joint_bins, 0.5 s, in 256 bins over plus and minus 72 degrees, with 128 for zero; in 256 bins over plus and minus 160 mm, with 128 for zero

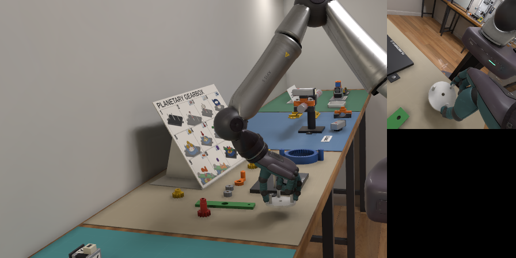R joints 7 43 42 108 148 -83 29, 360 76 55, 10 -18 -98, -87 -49 0, 36, tips 15 11 124, 15 81 125, 6 43 66, -10 40 58, -21 40 53. Torso joints 683. Camera -91 1127 467, 54 -82 -20, -84 -53 -8

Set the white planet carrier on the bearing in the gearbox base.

129 126 129 128 129 126 126 56 128 128 128 128 128 128 128 129 127 128 131 126 128 128 128 128
